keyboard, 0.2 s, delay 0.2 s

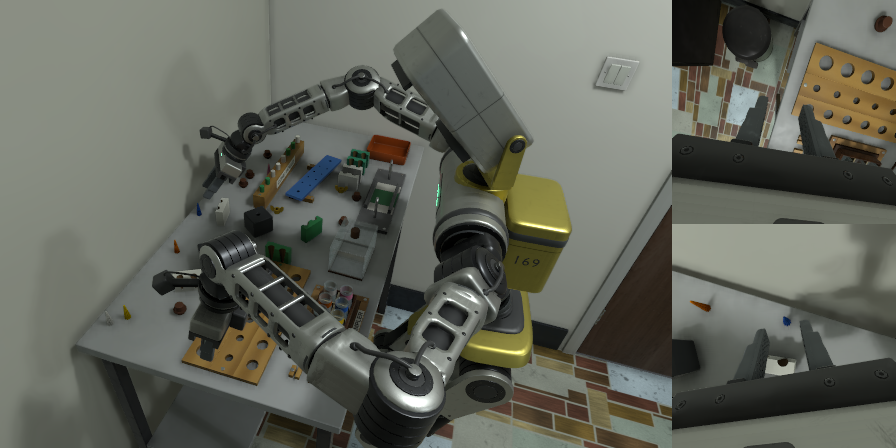R -287 750 1018, -57 81 -14, -24 0 97, 37. L -159 662 478, -20 98 4, 21 0 98, 37. Base. Camera 833, 4 64 77, 100 -6 0

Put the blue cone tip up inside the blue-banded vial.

R> a9 f16 s3 x21
